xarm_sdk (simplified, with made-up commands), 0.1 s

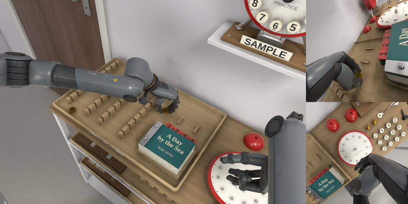R 534 -314 168, -28 81 -52, 16 -50 -85, 45, tips 17 16 123, 26 78 125, 6 78 124, -13 40 66. L 652 -11 42, 0 1 -100, -82 58 0, 17, tips 17 -28 124, 25 -62 125, 6 -63 124, -13 -40 60. Base. Camera 193 -340 727, 50 43 -75, 67 -74 2
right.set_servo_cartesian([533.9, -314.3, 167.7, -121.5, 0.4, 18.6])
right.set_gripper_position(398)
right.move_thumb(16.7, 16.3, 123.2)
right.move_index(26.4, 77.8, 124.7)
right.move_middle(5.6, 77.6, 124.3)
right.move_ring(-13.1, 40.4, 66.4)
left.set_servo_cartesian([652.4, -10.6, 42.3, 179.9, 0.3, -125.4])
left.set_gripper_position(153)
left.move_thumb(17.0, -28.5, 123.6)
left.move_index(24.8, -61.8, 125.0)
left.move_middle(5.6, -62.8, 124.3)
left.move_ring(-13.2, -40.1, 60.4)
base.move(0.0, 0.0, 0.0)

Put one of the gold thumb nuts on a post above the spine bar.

right.set_servo_cartesian([533.7, -314.0, 167.8, -121.5, 0.4, 18.6])
right.set_gripper_position(399)
right.move_thumb(16.8, 16.1, 123.2)
right.move_index(26.1, 77.9, 124.6)
right.move_middle(5.6, 77.7, 124.3)
right.move_ring(-13.2, 40.4, 66.5)
left.set_servo_cartesian([642.4, -15.6, 54.1, 179.9, 0.3, -131.5])
left.set_gripper_position(19)
left.move_thumb(18.0, -40.5, 120.6)
left.move_index(23.8, -54.8, 123.0)
left.move_middle(5.6, -57.4, 122.3)
left.move_ring(-13.2, -40.6, 58.3)
base.move(0.2, 0.0, 0.0)
